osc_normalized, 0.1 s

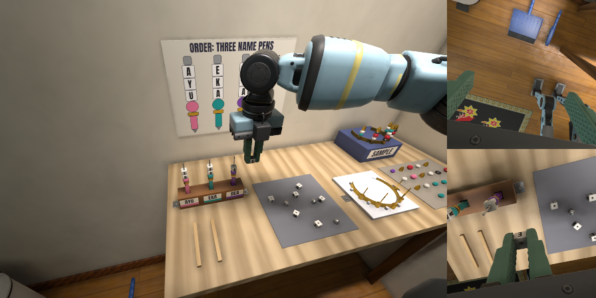R 541 -208 177, -1 0 -100, -9 -100 0, 14. L 489 381 245, 0 0 -100, 0 -100 0, 110. Base. Head -18 36. Camera 222 -27 465, 77 -25 -59, -31 -95 0

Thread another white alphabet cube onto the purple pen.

[0.067, 0.054, 0.054, 0.002, 0.007, 0.014, 0.99, 0.000, 0.000, 0.000, 0.000, 0.000, 0.000, -1.00, 0.000, 0.000, 0.000, 0.000, 0.000]
